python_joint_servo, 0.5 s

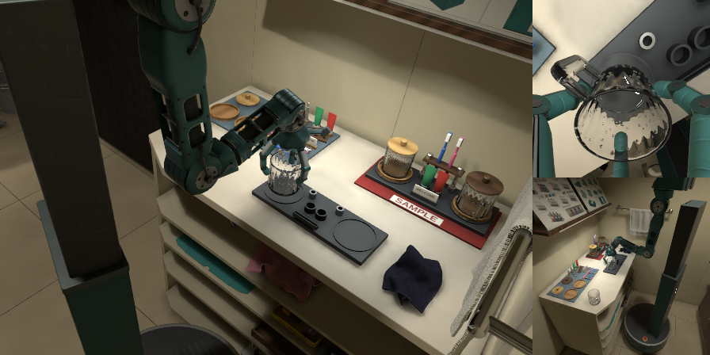R joints -13 -1 108 17 -71 154, 419 109 89, 1 0 -100, -78 -62 -1, 84, tips 0 -48 152, 44 25 152, -45 26 152. Torso joints 833. Base. Camera -155 -635 821, 44 64 -63, 86 -51 8
arm.servo_j([-0.226, -0.017, 1.890, 0.297, -1.231, 2.692])
arm.gripper.move(0.084)
arm.move_thumb(0.000, -0.048, 0.152)
arm.move_index(0.044, 0.025, 0.152)
arm.move_middle(-0.045, 0.026, 0.152)
torso.move(0.833)
base.move(0.000, 0.000, 0.000)

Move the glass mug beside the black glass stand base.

arm.servo_j([-0.227, -0.023, 1.856, 0.301, -1.192, 2.680])
arm.gripper.move(0.069)
arm.move_thumb(0.000, -0.032, 0.150)
arm.move_index(0.020, 0.013, 0.148)
arm.move_middle(-0.021, 0.016, 0.148)
